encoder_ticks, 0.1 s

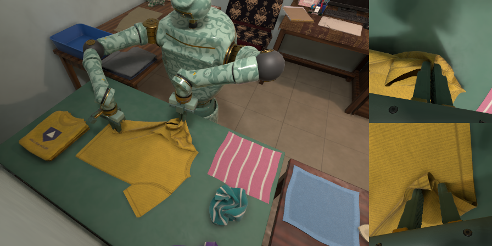R joints 105 32 -97 89 -122 99 27, 585 -162 778, 0 0 -100, 0 -100 0, 23. L joints 142 29 -122 124 131 -75 111, 435 116 865, 0 0 -100, -13 99 0, 3. Torso joints 168. Base. Camera 962 391 1541, -57 -29 -77, -48 87 3
3240,2416,948,3061,658,3169,2351,23,3663,2378,661,3459,3533,1193,3306,3,168,0,0,2048

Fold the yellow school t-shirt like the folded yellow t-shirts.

3239,2416,948,3062,657,3168,2352,26,3663,2378,661,3459,3534,1192,3306,0,168,0,0,2048
